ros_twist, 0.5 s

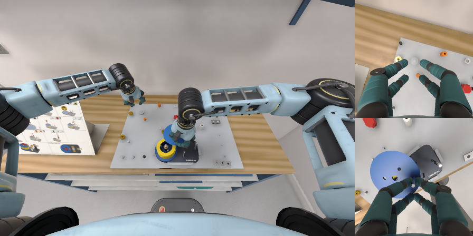R 362 -14 138, 4 9 -100, -58 -81 -10, 0, tips 19 -8 131, 19 9 131, -19 5 130, -19 -5 130. L 595 224 143, 41 11 -91, 26 -97 0, 22, tips 19 19 131, 19 -19 131, -19 -19 131, -19 19 131. Base. Head 0 52. Camera 130 1 582, 62 0 -78, 0 -100 0

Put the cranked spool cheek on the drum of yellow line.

right_twist: {linear: {x: -0.021, y: 0.043, z: -0.040}, angular: {x: 0.03, y: -0.01, z: 0.92}}
right_gripper: {position: 0.000}
right_thumb: {thumb_x: 0.000, thumb_y: 0.000, thumb_z: 0.000}
right_index: {index_x: 0.000, index_y: 0.000, index_z: 0.000}
right_middle: {middle_x: 0.000, middle_y: 0.000, middle_z: 0.000}
right_ring: {ring_x: 0.000, ring_y: 0.000, ring_z: 0.000}
left_twist: {linear: {x: 0.000, y: 0.001, z: 0.000}, angular: {x: 0.00, y: 0.00, z: 0.00}}
left_gripper: {position: 0.022}
left_thumb: {thumb_x: 0.000, thumb_y: 0.000, thumb_z: 0.000}
left_index: {index_x: 0.000, index_y: 0.000, index_z: 0.000}
left_middle: {middle_x: 0.000, middle_y: 0.000, middle_z: 0.000}
left_ring: {ring_x: 0.000, ring_y: 0.000, ring_z: 0.000}
cmd_vel: {linear: {x: 0.000, y: 0.000}, angular: {z: 0.000}}
head: {pan: 0.00, tilt: 0.00}
